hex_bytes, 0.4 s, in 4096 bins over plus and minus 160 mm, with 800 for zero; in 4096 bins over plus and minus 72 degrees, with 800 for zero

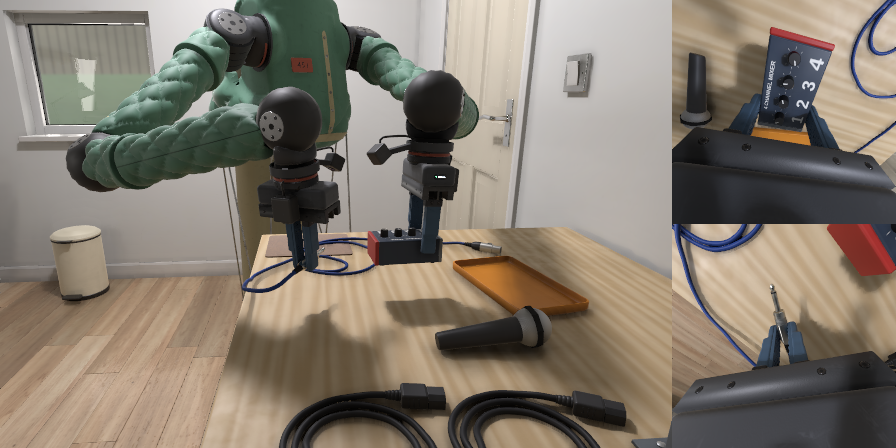R -48 241 631, 7 99 9, 89 -2 -46, 12. L 133 219 666, -4 100 -3, -13 2 99, 60. Camera 1098, 0 28 96, 100 0 0

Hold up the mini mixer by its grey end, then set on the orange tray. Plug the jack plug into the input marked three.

9A68147CC7DB95BB08FFF74880076584A8146C58C7
